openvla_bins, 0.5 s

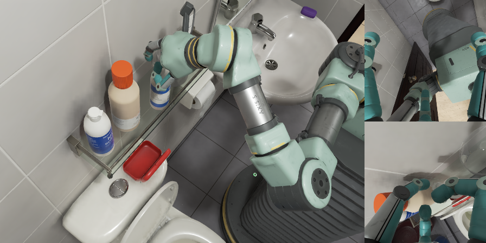R -71 -144 786, -64 -8 76, 63 52 58, 9, tips 0 0 146, 16 9 109, -17 10 108. L 505 131 498, -10 46 88, -80 -56 20, 142, tips 0 82 147, 71 -41 147, -71 -41 147. Camera 1955, 10 -46 -88

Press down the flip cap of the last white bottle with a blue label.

134 133 141 128 128 128 17 128 128 128 128 128 128 128 128 128 128 128 128 128 128 128 255 128 128 128 128 128 128 128 128 128
